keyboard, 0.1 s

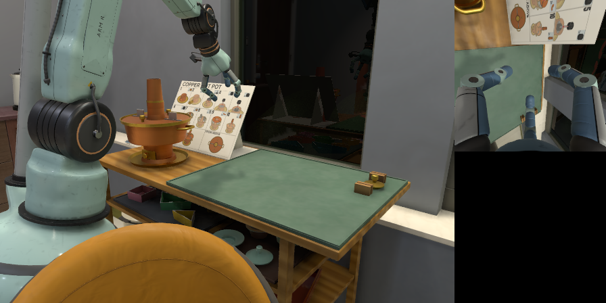R -5 121 1125, 29 83 47, 88 -43 20, 68, tips 0 -42 146, 37 21 146, -37 21 146. Base. Camera 389, 0 28 96, 100 1 0

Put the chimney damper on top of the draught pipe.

> d21 f9 s9 e1
